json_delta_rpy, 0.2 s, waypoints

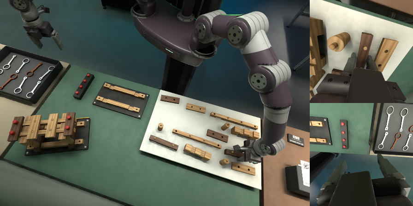R 510 -395 225, 0 0 -100, 64 -77 0, 94. L 224 640 12, 1 -1 -100, 88 48 0, 36. Base. Camera 650 388 819, -38 -28 -88, -67 74 5

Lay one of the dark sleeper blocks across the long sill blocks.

{"right": {"position": {"x": -0.1, "y": -0.3, "z": -0.1}, "rotation": {"roll": 0.2, "pitch": -0.3, "yaw": -0.6}}, "left": {"position": {"x": 0.0, "y": -0.1, "z": -0.3}, "rotation": {"roll": 0.1, "pitch": 0.0, "yaw": -0.5}, "grip": 0.17}, "base": {"forward": 0.3, "left": 0.2, "turn_left": -0.1}}
